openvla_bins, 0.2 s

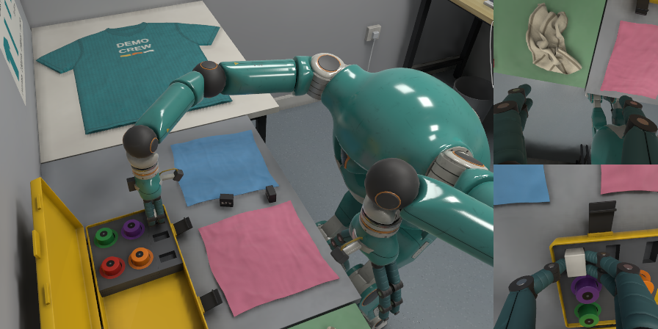R -233 124 1102, -2 74 68, 34 64 -69, 23, tips 0 -20 145, 12 19 146, -12 20 146. L 201 195 771, 0 72 70, -48 -61 63, 126, tips 0 75 145, 12 -74 147, -12 -74 147. Base. Camera 1689, 0 -72 -70

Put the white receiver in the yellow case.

128 128 128 128 128 128 19 128 116 132 128 136 131 128 135 131 128 128 128 128 128 128 255 128 128 128 128 128 128 128 128 128 128 128 128
